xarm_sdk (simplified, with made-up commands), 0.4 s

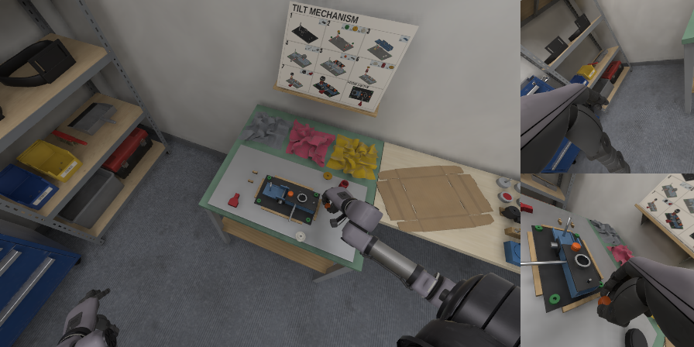R 328 -441 852, 5 -2 -100, 94 -35 5, 13, tips 15 32 124, 22 60 125, 5 61 125, -12 41 57, -27 38 53. L 456 338 888, 0 0 -100, -100 0 0, 96, tips 15 12 123, 26 -105 124, 5 -106 125, -16 -106 122, -40 -102 103. Base. Head -36 60. Camera 214 -39 1668, 41 -29 -87, -58 -81 0
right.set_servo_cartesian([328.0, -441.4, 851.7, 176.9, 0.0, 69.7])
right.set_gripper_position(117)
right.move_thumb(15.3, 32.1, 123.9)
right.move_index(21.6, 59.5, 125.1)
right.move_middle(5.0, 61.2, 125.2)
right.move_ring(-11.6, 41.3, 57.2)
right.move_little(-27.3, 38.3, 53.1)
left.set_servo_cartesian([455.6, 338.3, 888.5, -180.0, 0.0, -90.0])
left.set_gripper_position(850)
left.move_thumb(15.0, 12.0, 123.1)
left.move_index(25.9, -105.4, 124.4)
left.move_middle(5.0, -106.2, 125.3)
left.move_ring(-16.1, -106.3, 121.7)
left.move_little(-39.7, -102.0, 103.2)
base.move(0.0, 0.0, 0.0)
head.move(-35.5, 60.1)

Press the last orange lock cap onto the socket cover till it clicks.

right.set_servo_cartesian([372.0, -411.8, 857.9, 176.9, 0.0, 69.7])
right.set_gripper_position(0)
right.move_thumb(16.1, 43.4, 120.5)
right.move_index(20.6, 54.4, 123.4)
right.move_middle(5.0, 54.6, 122.9)
right.move_ring(-11.5, 41.8, 56.7)
right.move_little(-27.2, 38.8, 52.1)
left.set_servo_cartesian([455.7, 338.6, 888.6, -180.0, 0.0, -90.0])
base.move(0.1, 0.0, 0.0)
head.move(-35.4, 60.1)
